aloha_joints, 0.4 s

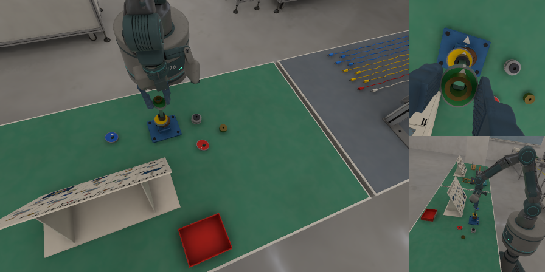R joints 30 19 117 7 45 -18, 436 -207 191, 3 9 -100, 30 95 9, 42. Torso joints 204. Base. Camera 828 -401 746, -33 34 -88, 62 78 7
[0.521, 0.330, 2.046, 0.127, 0.789, -0.307, 0.46, 0.204, 0.000, 0.000, 0.000]

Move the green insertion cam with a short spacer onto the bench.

[0.605, 0.406, 1.906, 0.115, 0.863, -0.378, 0.36, 0.204, 0.000, 0.000, 0.000]
